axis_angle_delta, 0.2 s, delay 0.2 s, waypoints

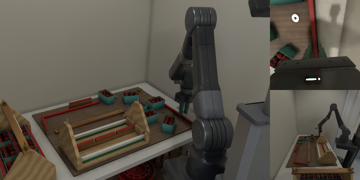R 499 -122 47, -1 0 -100, 30 -95 -1, 24. Base. Camera -676 552 834, 85 -29 -45, -29 -95 5

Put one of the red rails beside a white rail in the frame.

position: 0.0 0.0 -2.2; rotation: -0.01 -1.00 -0.01 0.1
